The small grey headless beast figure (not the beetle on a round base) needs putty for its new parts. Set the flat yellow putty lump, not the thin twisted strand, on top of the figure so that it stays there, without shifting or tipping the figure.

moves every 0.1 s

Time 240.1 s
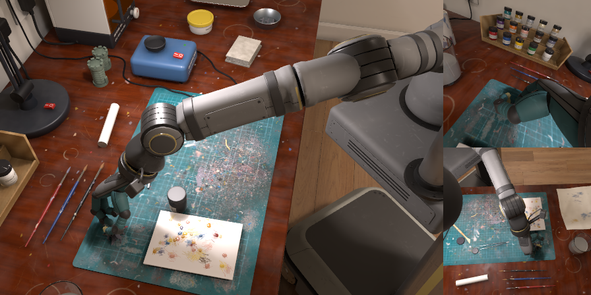C550 R454670347504589455408521533001t545529586i516549591m506536562e552609379

R501497501
R500496501
R500495501
R499494501
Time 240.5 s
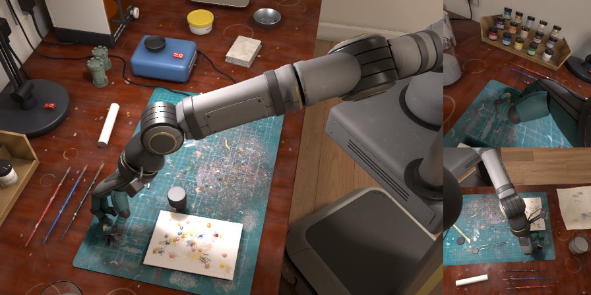C550 R454669347504589455408521533001t545529586i516549591m506536562e553608379

R499493501
R498493500
R499494501
R499495501
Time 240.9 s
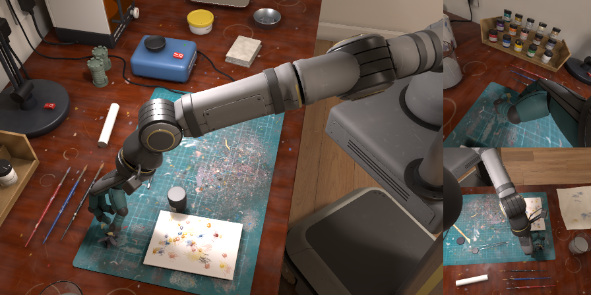C550 R453667347504589455408521533001t545529586i516549591m506536562e552609380

hold
hold
hold
hold
